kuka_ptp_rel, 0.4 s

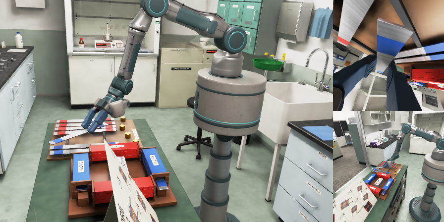R joints -24 65 100 -45 -37 14, 603 369 957, 39 63 -67, -85 52 0, 29. Torso joints 415. Base. Camera 172 1477 1492, 9 -93 -35, -99 -12 6

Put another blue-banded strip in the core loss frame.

PTP_REL {A1 4.14, A2 2.03, A3 -8.92, A4 -30.73, A5 -2.56, A6 14.67}
GRIP(0.0)
